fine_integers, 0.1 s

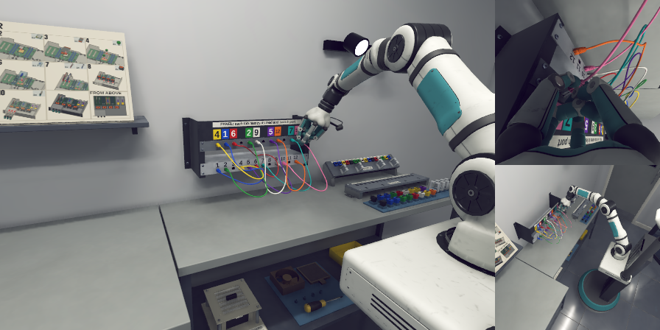R 766 -141 1113, 31 35 -89, -28 92 26, 7, tips 0 -6 144, -15 4 114, 5 10 149, -8 14 151, 20 7 89. Base. Camera -106 509 1308, 88 -40 -27, -41 -91 2
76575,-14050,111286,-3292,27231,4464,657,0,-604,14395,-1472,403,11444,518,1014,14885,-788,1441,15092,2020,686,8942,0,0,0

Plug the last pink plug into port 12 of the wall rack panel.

76573,-14044,111288,-3276,27234,4464,0,0,591,13585,-1871,642,10731,-351,-386,13959,-157,222,14459,1947,595,9313,-9,-5,-3
